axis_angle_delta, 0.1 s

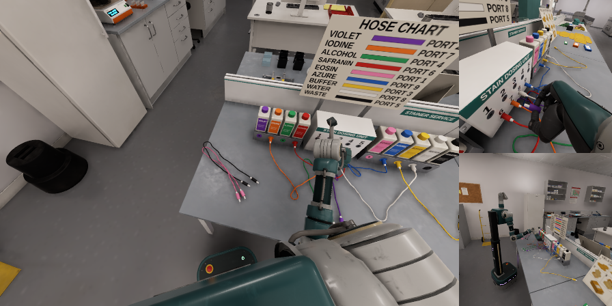R 386 -540 920, 44 -19 -88, -40 -91 0, 1, tips 17 35 106, 19 58 107, 6 45 63, -10 43 56, -22 42 50. Base. Head -15 56. Camera 120 -23 1514, 54 -14 -83, -26 -97 0

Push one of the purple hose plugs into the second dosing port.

position: 2.1 -0.9 -1.5; rotation: 0.02 0.14 -0.99 3.7; gripper: 0.0; thumb: 0.3 1.2 -0.6; index: 0.2 -1.3 -0.8; middle: 0.0 0.1 0.0; ring: 0.0 0.0 0.0; little: 0.0 0.0 0.0
base: 0.0 0.0 0.0
